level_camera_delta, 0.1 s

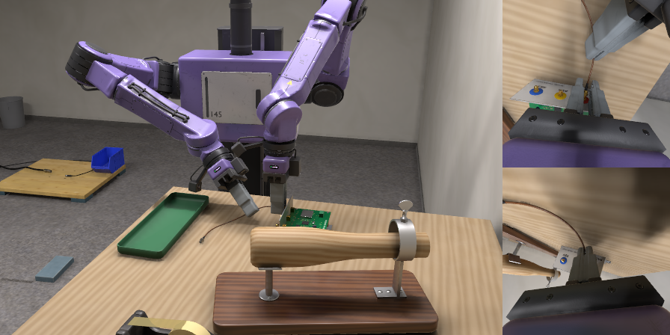R -4 481 1015, 55 65 -53, 31 44 84, 2. L 57 465 997, 0 100 -2, 26 2 97, 15. Camera 511, 0 35 94, 100 1 0

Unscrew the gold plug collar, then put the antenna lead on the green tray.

R499500500500500500501 L498500499551501488500
